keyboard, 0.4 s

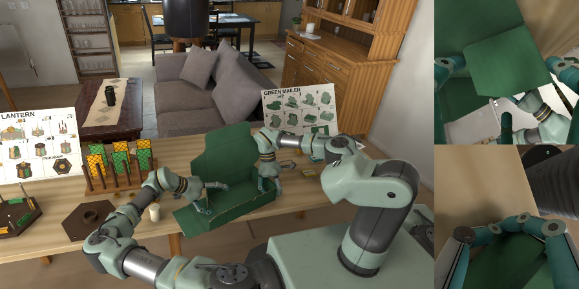R 238 785 806, 19 91 -36, -65 -16 -74, 8, tips 0 -6 144, 13 -4 138, -10 14 143. L 0 745 765, 75 58 32, -41 3 91, 110, tips 0 62 146, 55 -33 146, -55 -32 147. Base. Camera 1605, 1 56 83, 100 -1 0

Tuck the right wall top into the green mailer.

R> r4 s3 i11 j6 z5 thumb 0 -4 0 index 4 2 0 middle -4 2 0 L> s1 z16 index -1 0 1
